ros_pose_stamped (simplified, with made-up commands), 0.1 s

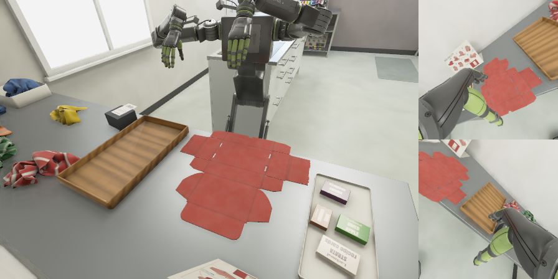R 407 -275 1147, 0 0 -100, 100 0 0, 96, tips 15 -12 123, 21 106 124, 4 106 125, -13 107 122, -28 104 102. L 549 63 1215, 0 0 -100, -100 0 0, 96, tips 15 12 123, 21 -106 124, 4 -106 125, -13 -107 122, -28 -104 102. Base. Camera 1337 272 1450, -73 -32 -60, -36 93 -6
right_pose: {position: {x: 0.4072, y: -0.2752, z: 1.1469}, orientation: {x: -0.707, y: -0.707, z: 0.000, w: 0.001}}
right_gripper: {position: 0.0960}
right_thumb: {thumb_x: 0.0149, thumb_y: -0.0120, thumb_z: 0.1231}
right_index: {index_x: 0.0211, index_y: 0.1056, index_z: 0.1242}
right_middle: {middle_x: 0.0039, middle_y: 0.1063, middle_z: 0.1253}
right_ring: {ring_x: -0.0126, ring_y: 0.1067, ring_z: 0.1216}
right_little: {little_x: -0.0282, little_y: 0.1044, little_z: 0.1022}
left_pose: {position: {x: 0.5494, y: 0.0635, z: 1.2150}, orientation: {x: 0.708, y: -0.706, z: -0.001, w: 0.001}}
left_gripper: {position: 0.0960}
left_thumb: {thumb_x: 0.0150, thumb_y: 0.0120, thumb_z: 0.1231}
left_index: {index_x: 0.0211, index_y: -0.1056, index_z: 0.1242}
left_middle: {middle_x: 0.0040, middle_y: -0.1062, middle_z: 0.1253}
left_ring: {ring_x: -0.0126, ring_y: -0.1069, ring_z: 0.1215}
left_little: {little_x: -0.0282, little_y: -0.1044, little_z: 0.1022}
base: {forward: 0.0000, left: 0.0000, turn_left: 0.000}

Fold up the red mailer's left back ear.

right_pose: {position: {x: 0.4078, y: -0.2762, z: 1.1467}, orientation: {x: -0.707, y: -0.707, z: 0.000, w: 0.001}}
left_pose: {position: {x: 0.5499, y: 0.0624, z: 1.2151}, orientation: {x: 0.708, y: -0.707, z: -0.001, w: 0.001}}
base: {forward: 0.0334, left: 0.0442, turn_left: -0.011}
